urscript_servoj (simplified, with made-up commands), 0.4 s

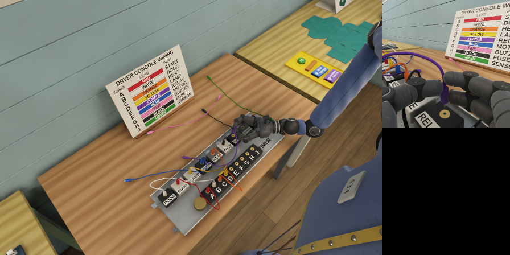R joints 10 76 -89 106 62 17 151, 497 -456 84, 88 47 -8, 47 -88 -5, 2, tips 0 -16 159, 15 5 160, -15 12 162. Torso joints 893. Base. Camera 307 243 1031, 31 -52 -80, -87 -49 -2
servoj([0.1777, 1.3348, -1.5551, 1.8454, 1.0823, 0.2989, 2.6286])
rq_move(251)
set_thumb([0.000, -0.016, 0.159])
set_index([0.015, 0.005, 0.160])
set_middle([-0.015, 0.012, 0.162])
set_torso([0.893])
set_base([0.000, 0.000, 0.0000])

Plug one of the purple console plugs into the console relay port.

servoj([0.1714, 1.3329, -1.5557, 1.8369, 1.0896, 0.3049, 2.6331])
rq_move(255)
set_thumb([0.000, -0.012, 0.157])
set_index([0.015, 0.003, 0.159])
set_middle([-0.015, 0.007, 0.159])
set_base([0.000, 0.000, -0.0003])
